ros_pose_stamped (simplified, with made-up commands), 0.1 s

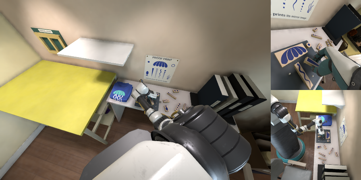R 359 -438 74, 0 0 -100, -41 -91 0, 14, tips 15 32 124, 24 60 125, 7 61 125, -10 43 56, -22 42 51. Base. Head -34 52. Camera 57 -47 806, 51 -35 -79, -57 -82 0
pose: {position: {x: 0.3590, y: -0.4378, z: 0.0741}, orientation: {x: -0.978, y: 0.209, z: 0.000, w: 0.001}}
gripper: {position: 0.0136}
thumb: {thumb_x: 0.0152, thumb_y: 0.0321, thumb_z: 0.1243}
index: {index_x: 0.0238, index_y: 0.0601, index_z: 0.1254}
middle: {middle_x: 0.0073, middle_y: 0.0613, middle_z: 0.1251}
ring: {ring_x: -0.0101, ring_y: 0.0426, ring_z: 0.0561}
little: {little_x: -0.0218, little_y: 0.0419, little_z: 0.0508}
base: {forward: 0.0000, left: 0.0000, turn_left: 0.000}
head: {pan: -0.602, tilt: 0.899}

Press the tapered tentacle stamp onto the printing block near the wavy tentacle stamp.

pose: {position: {x: 0.3541, y: -0.4447, z: 0.0736}, orientation: {x: -0.956, y: 0.294, z: 0.001, w: -0.001}}
gripper: {position: 0.0000}
thumb: {thumb_x: 0.0170, thumb_y: 0.0442, thumb_z: 0.1210}
index: {index_x: 0.0225, index_y: 0.0525, index_z: 0.1228}
middle: {middle_x: 0.0069, middle_y: 0.0572, middle_z: 0.1237}
ring: {ring_x: -0.0105, ring_y: 0.0421, ring_z: 0.0559}
little: {little_x: -0.0214, little_y: 0.0419, little_z: 0.0506}
head: {pan: -0.599, tilt: 0.899}
